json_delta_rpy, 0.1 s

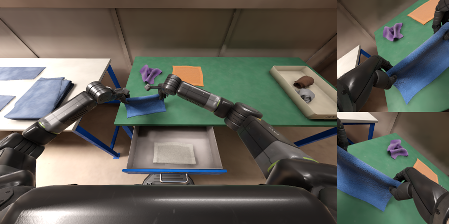R 538 48 892, -3 13 -99, 98 20 0, 0, tips 16 45 122, 19 61 125, 4 60 125, -12 54 122, -28 56 109. L 510 246 886, 0 -14 -99, -100 0 0, 1, tips 16 -43 122, 20 -61 126, 4 -58 125, -12 -53 122, -28 -55 110. Base. Head 0 54. Camera 73 2 1414, 57 0 -82, 0 -100 0

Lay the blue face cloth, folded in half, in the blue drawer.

{"right": {"position": {"x": -4.0, "y": -3.2, "z": 13.9}, "rotation": {"roll": 0.0, "pitch": -0.1, "yaw": -1.4}}, "left": {"position": {"x": -1.5, "y": -4.2, "z": 14.0}, "rotation": {"roll": 0.2, "pitch": 0.1, "yaw": -1.2}, "grip": 0.00, "index": {"index_x": -0.1, "index_y": 1.3, "index_z": 0.2}, "middle": {"middle_x": -0.3, "middle_y": 1.3, "middle_z": -0.4}, "ring": {"ring_x": 0.0, "ring_y": 1.5, "ring_z": 0.1}}}
